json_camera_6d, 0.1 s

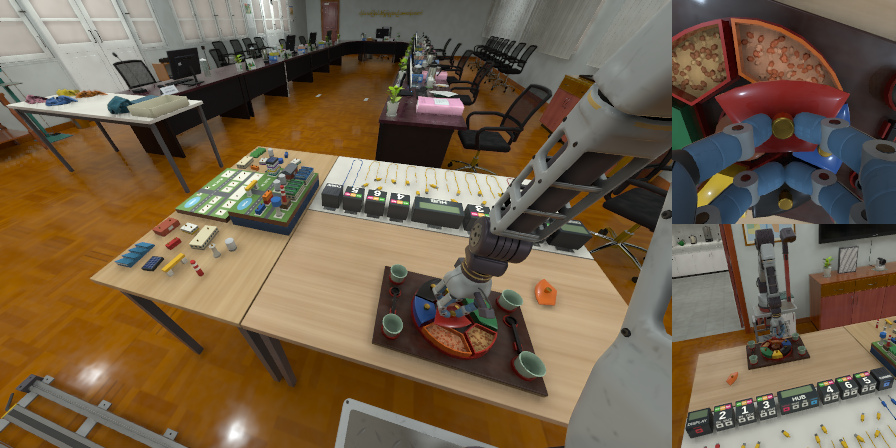R 297 214 583, -1 74 67, -100 0 -2, 11, tips 18 -14 146, 18 13 146, -18 7 143, -18 -7 144. Base. Head 15 42. Camera 674, 0 -74 -67
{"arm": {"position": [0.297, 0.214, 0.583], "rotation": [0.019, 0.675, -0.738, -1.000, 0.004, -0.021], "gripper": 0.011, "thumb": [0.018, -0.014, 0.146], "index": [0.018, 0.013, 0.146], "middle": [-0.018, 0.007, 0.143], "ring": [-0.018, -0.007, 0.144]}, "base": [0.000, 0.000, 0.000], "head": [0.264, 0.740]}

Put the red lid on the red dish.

{"arm": {"position": [0.344, 0.238, 0.577], "rotation": [0.346, 0.632, -0.694, -0.938, 0.233, -0.257], "gripper": 0.000, "thumb": [0.018, -0.008, 0.144], "index": [0.018, 0.004, 0.142], "middle": [-0.018, 0.005, 0.143], "ring": [-0.018, -0.004, 0.143]}, "base": [0.000, 0.000, 0.000], "head": [0.265, 0.739]}
